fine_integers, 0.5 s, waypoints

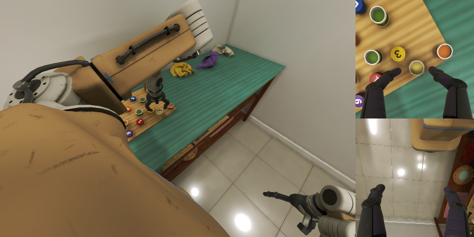R 407 -200 -24, 0 0 -100, 0 100 0, 126, tips 0 -74 146, 0 74 147. L 320 505 66, 10 19 -98, 88 -48 0, 59, tips 0 38 146, 0 -38 146. Base. Head 48 51. Camera 71 58 597, 42 47 -78, 74 -67 0
40734,-19966,-2384,3,-31394,21,12610,0,-7438,14612,0,7364,14674,32043,50493,6619,-25909,-15458,-2849,5944,0,3842,14591,0,-3762,14621,0,0,0,8374,8899

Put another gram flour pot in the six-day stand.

40741,-19954,-2363,4,-31395,14,12610,0,-7436,14613,0,7361,14675,32252,50351,6642,-26000,-15321,-2854,6000,0,3882,14583,0,-3834,14625,-1,10,-2,8359,8897
